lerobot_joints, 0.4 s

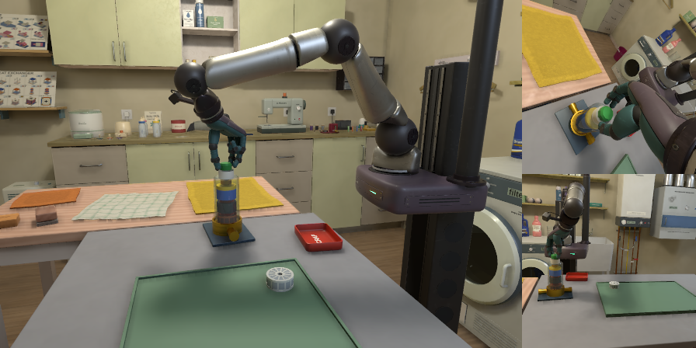R joints -29 48 -26 61 -4 104 142, 558 68 1018, 1 -1 -100, -71 -70 0, 37, tips 15 20 124, 24 73 125, 6 73 125, -10 40 66, -22 39 60. Torso joints 664. Base. Camera 549 941 1187, -9 -97 -22, -100 10 0
{"j1.pos": -28.7, "j2.pos": 47.7, "j3.pos": -25.7, "j4.pos": 60.6, "j5.pos": -3.9, "j6.pos": 104.2, "j7.pos": 141.5, "grip.pos": 39, "thumb_x.pos": 15.2, "thumb_y.pos": 20.2, "thumb_z.pos": 124.1, "index_x.pos": 23.9, "index_y.pos": 72.5, "index_z.pos": 124.9, "middle_x.pos": 6.4, "middle_y.pos": 72.8, "middle_z.pos": 124.8, "ring_x.pos": -10.3, "ring_y.pos": 40.1, "ring_z.pos": 66.0, "little_x.pos": -21.5, "little_y.pos": 39.2, "little_z.pos": 59.8, "t1.pos": 663.6, "forward.pos": 0.0, "left.pos": 0.0, "turn_left.pos": 0.0}

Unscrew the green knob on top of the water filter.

{"j1.pos": -27.0, "j2.pos": 49.6, "j3.pos": -26.2, "j4.pos": 57.7, "j5.pos": 0.5, "j6.pos": 107.9, "j7.pos": 147.0, "grip.pos": 39, "thumb_x.pos": 15.0, "thumb_y.pos": 20.1, "thumb_z.pos": 124.1, "index_x.pos": 23.9, "index_y.pos": 73.0, "index_z.pos": 124.8, "middle_x.pos": 6.4, "middle_y.pos": 73.2, "middle_z.pos": 124.8, "ring_x.pos": -9.9, "ring_y.pos": 40.3, "ring_z.pos": 65.8, "little_x.pos": -21.3, "little_y.pos": 39.1, "little_z.pos": 59.8, "t1.pos": 663.6, "forward.pos": -0.1, "left.pos": -0.1, "turn_left.pos": 0.0}
